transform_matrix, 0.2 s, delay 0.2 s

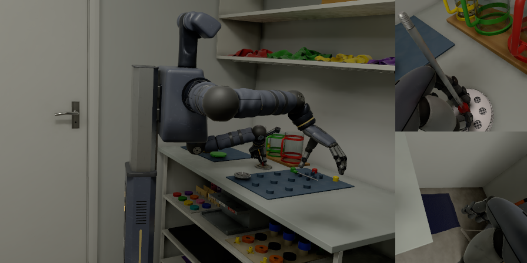R 399 -440 240, 0 0 -100, 87 -50 0, 96, tips 15 -12 123, 21 106 124, 4 106 125, -13 107 122, -28 104 102. L 560 391 28, 35 0 -94, 0 -100 0, 13, tips 15 -33 124, 23 -60 126, 6 -62 125, -10 -41 66, -21 -39 60. Base. Camera -263 -1557 565, 23 96 -19, 97 -22 5
right matrix: 0.498 0.867 -0.005 0.399 0.867 -0.498 0.000 -0.440 -0.003 -0.004 -1.000 0.240; gripper: 0.096; thumb: 0.015 -0.012 0.123; index: 0.021 0.106 0.124; middle: 0.004 0.106 0.125; ring: -0.013 0.107 0.122; little: -0.028 0.104 0.102
left matrix: 0.938 -0.005 0.347 0.560 -0.005 -1.000 -0.001 0.391 0.347 -0.001 -0.938 0.028; gripper: 0.013; thumb: 0.015 -0.033 0.124; index: 0.023 -0.060 0.126; middle: 0.006 -0.062 0.125; ring: -0.010 -0.041 0.066; little: -0.021 -0.039 0.060
base: 0.000 0.000 0.000

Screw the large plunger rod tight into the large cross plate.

right matrix: 0.497 0.867 -0.004 0.399 0.867 -0.497 -0.001 -0.440 -0.003 -0.004 -1.000 0.240
left matrix: 0.938 -0.005 0.347 0.560 -0.005 -1.000 -0.001 0.391 0.347 0.000 -0.938 0.028; gripper: 0.000; thumb: 0.018 -0.061 0.113; index: 0.021 -0.046 0.120; middle: 0.005 -0.047 0.119; ring: -0.010 -0.041 0.062; little: -0.020 -0.039 0.056
